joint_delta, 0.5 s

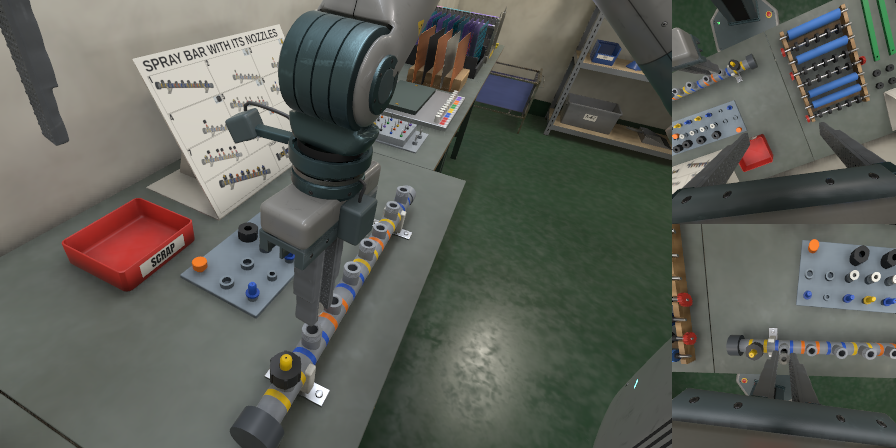R joints 127 9 -117 123 -65 55 91, 417 13 127, 0 0 -100, 12 -99 0, 20. L joints 125 37 -103 92 -62 98 -126, 594 222 319, 0 0 -100, 0 100 0, 128. Torso joints 563. Base. Camera 243 244 470, 45 -65 -61, -77 -63 10

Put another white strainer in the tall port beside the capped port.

R482488479506465478522480 B500500500
